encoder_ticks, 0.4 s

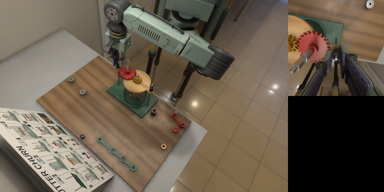R joints -34 112 64 121 -123 -99 92, 516 -193 197, 0 0 -100, -12 -99 0, 15. Torso joints 619. Base. Camera 1025 50 807, -54 -11 -84, -36 93 11
1657,3322,2773,3424,650,916,3097,15,619,0,0,2048

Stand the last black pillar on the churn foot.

1657,3313,2782,3434,660,923,3094,9,619,0,0,2048
